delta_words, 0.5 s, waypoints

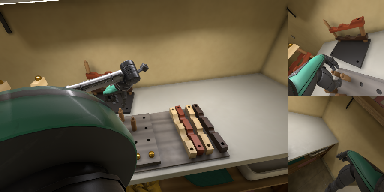R 408 187 79, 0 100 0, 82 0 57, 96, tips 15 -12 123, 21 106 124, 4 106 125, -13 107 122, -28 104 102. L -137 382 496, -3 100 4, 79 5 -61, 32, tips 14 -23 124, 24 -70 126, 6 -71 125, -10 -40 66, -21 -39 60. Base. Head 56 33. Camera 520, -3 57 82, 100 6 0

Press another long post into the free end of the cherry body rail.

R right 0 L down 11 near 1 tipnear 1 close 3t501498500i499504500m500502500r500500500l501500500 B500500500
